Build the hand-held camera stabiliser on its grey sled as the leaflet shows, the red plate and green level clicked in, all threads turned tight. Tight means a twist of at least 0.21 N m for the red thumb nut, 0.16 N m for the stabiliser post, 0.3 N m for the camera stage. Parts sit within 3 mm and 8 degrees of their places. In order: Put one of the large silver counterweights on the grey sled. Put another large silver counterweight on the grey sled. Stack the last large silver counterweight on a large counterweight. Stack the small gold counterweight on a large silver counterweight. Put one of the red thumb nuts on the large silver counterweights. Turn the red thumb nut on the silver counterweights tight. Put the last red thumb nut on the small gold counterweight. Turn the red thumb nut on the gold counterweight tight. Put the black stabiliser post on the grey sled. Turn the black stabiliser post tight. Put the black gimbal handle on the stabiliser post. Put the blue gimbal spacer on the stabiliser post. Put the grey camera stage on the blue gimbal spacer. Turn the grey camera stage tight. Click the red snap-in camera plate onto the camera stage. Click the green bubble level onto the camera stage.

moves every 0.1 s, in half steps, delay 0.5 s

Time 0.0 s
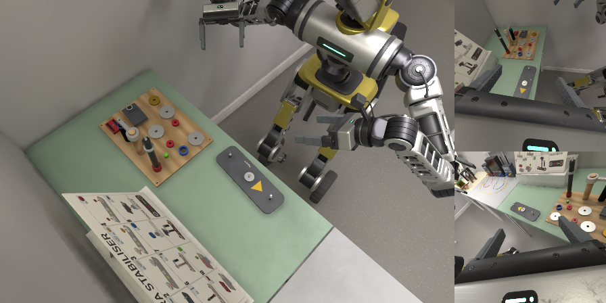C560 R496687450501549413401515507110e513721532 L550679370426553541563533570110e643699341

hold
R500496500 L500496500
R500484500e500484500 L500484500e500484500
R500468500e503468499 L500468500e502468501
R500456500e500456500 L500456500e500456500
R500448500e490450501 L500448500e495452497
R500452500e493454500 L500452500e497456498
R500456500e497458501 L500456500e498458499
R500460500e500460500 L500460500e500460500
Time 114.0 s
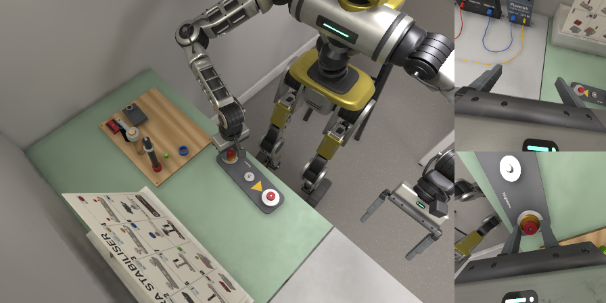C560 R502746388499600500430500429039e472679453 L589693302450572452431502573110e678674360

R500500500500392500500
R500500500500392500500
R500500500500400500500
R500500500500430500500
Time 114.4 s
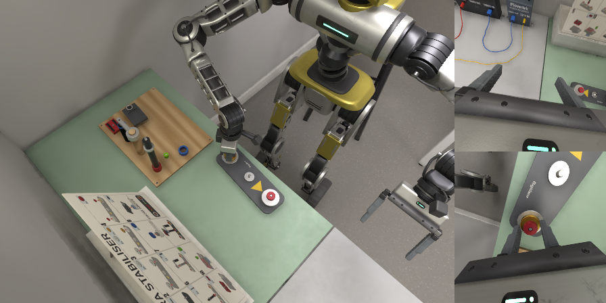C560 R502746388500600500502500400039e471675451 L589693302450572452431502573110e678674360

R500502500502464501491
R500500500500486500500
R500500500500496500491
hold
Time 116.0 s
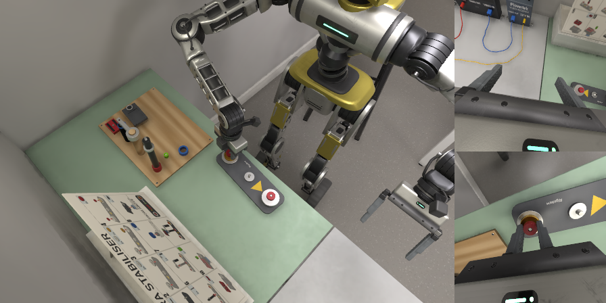C560 R502746388500600500542500409027e471674451 L589693302450572452431502573110e678674360

R500500500500610500500
R500500500500610500500
R500500500500610500500
R500500500500610500500
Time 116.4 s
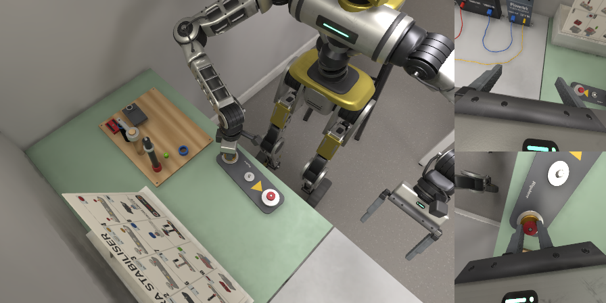C560 R502746388500600500462500408027e472678452 L589693302450572452431502573110e678674360

R500500500500610500500
R500500500500610500500
R502500501500610500500
R502500501500610500500
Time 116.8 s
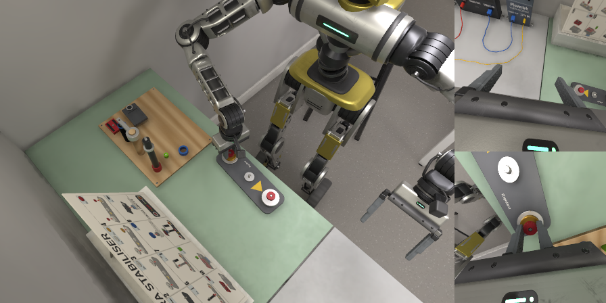C560 R502747388500600500406500465027e474682454 L589693302450572452431502573110e678674360

R502500501500610500500
R502500501500610500500
R502500501500610500500
R502498501500608500500
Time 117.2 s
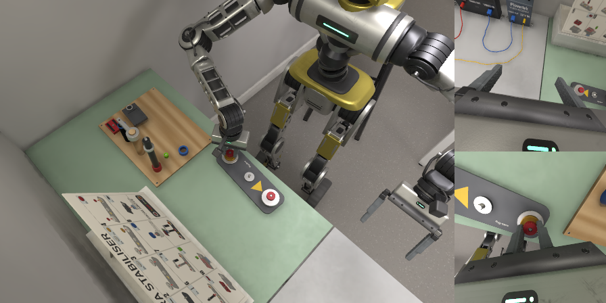C560 R502747388500600500411500545027e476687455 L589693302450572452431501573110e678674360

R502498501500606500500
R500498500500590500500
R500500500500570500500
R500500500500550500500
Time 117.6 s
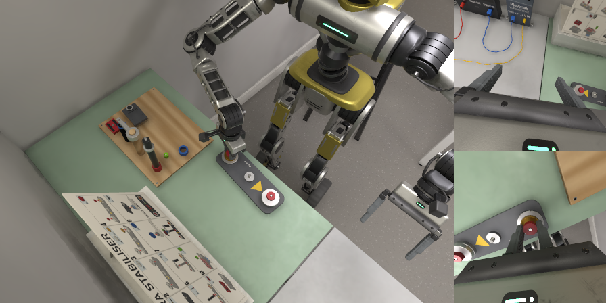C560 R502747388500600500473500596027e479692457 L589693302450572452431501573110e678674360

R499500502500534500500
R499500502500522500500
R499500502500514500500
hold
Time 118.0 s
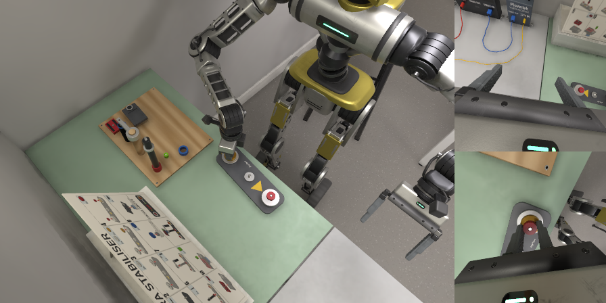C560 R502747388500600500541500591026e483696457 L589693302450572452431501573110e679674360

hold
R500500500502504501513
hold
hold
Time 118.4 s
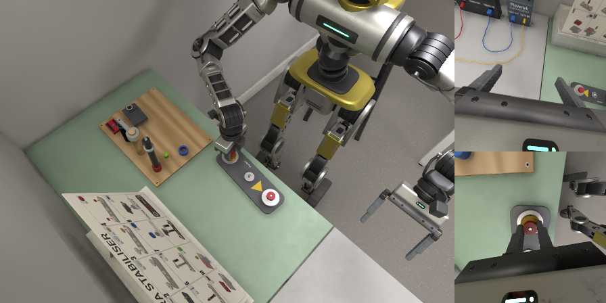C560 R502747388500600500559500580026e483698458 L589693302450572452431502573110e678674360

hold
hold
hold
hold
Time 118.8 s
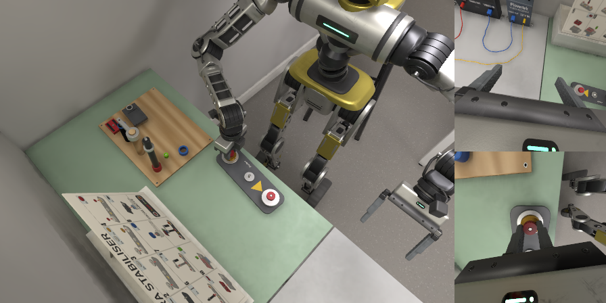C560 R502747388500600500561500579039e484698457 L589693302450572452431502573110e678674360

hold
hold
R500502500
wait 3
R497470501
R491440499500496500497
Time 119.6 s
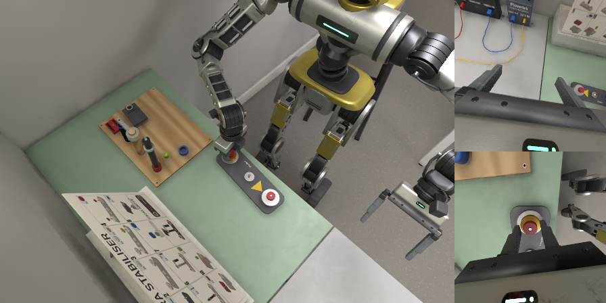C560 R502747388500600500562500579039e484698457 L589693302450572452431502573110e678674360

R472426496500476500500
R449424492500452500500
R423420486500432500500
R402418483501418498500e448410493
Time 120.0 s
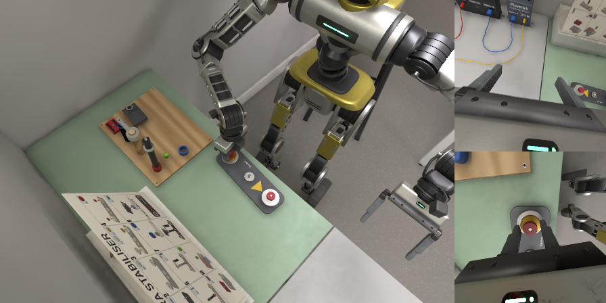C560 R502745388500600500561500579039e483697457 L589693302450572452431502573110e678674360

R395422481501412498500e456410493
R395426481500412500500
R397430482500410500500
R397428482499410502500
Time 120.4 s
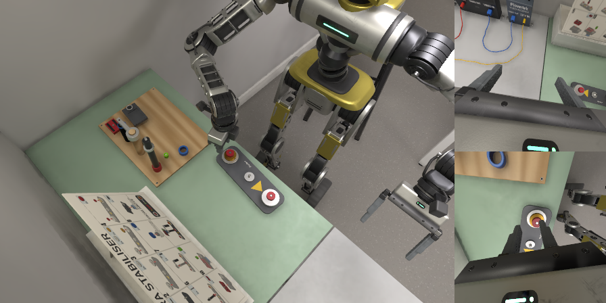C560 R491728386500600500533500594036e476687455 L589693302450572452431502573110e679674360

R397428482499410502500
R397432482500412500500
R406448483500414500500
R423466486499420502500
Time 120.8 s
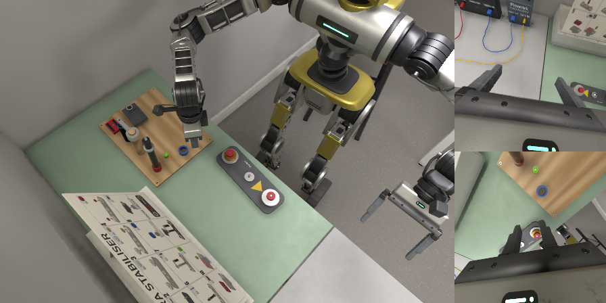C560 R468711382501600500469500595036e469670453 L589693302450572452431502573110e678674360

R449492492499450502500
R473510494499482502500
R489518498
R497514498
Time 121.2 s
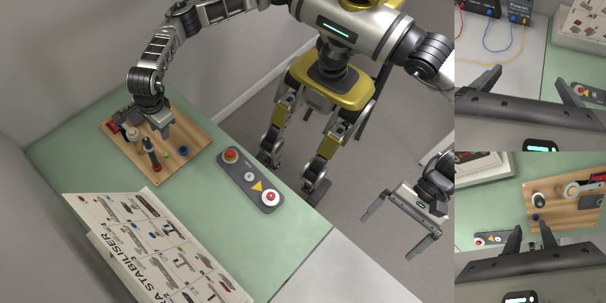C560 R447697379501600500417501556036e469657445 L589693302450572451431502573110e678674360

R500510500
hold
R500502500
hold
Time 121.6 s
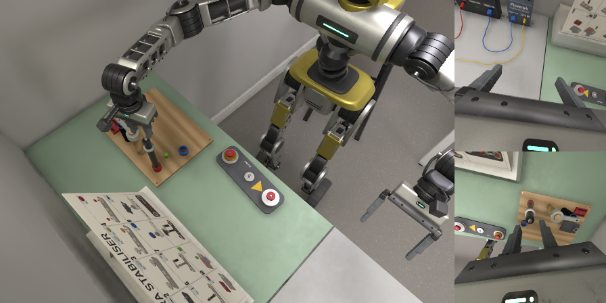C560 R440697378501600500407501537036e471655441 L589693302450572452431502573110e678674360

hold
hold
hold
hold
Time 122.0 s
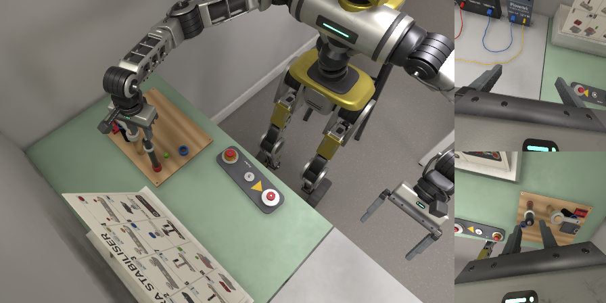C560 R439699377500600500407500537036e471655442 L589693302450572452431502573110e678674360

R504516500
R508532502
R505538503
R500532500
R500528500
R500526500
R500526500
R500526500
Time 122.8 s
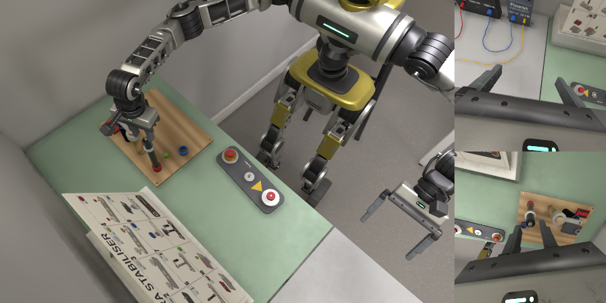C560 R440703378500600500407500537036e470658443 L589693302450572452431502573110e678674360

R500524500
R500520500
R500512500
R500504500
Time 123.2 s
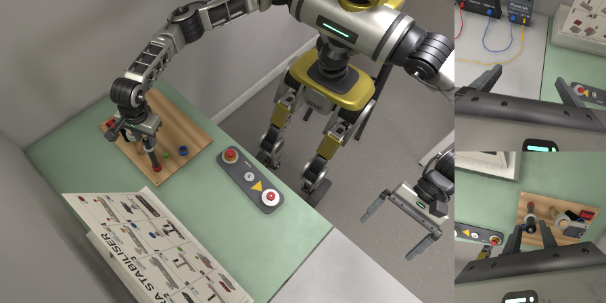C560 R440709378500600500407500537036e471661443 L589693302450572452431502573110e678674360

hold
hold
R500500500500500500491
hold
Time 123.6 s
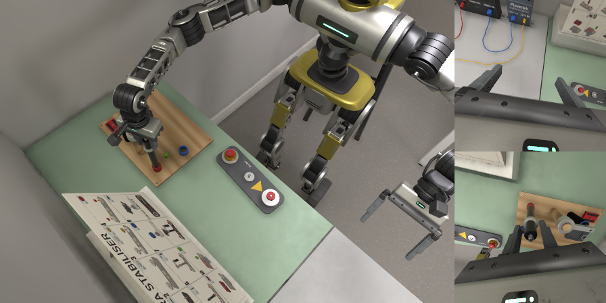C560 R441714378500600500407500537036e471663443 L589693302450572452431502573110e678674360

hold
R500500500500500500491
hold
R500500500500500500491
hold
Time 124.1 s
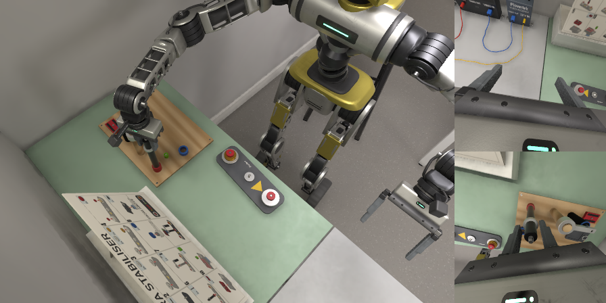C560 R441714378500600500407500537027e471663443 L589693302450572452431502573110e678674360

hold
hold
hold
R500476500
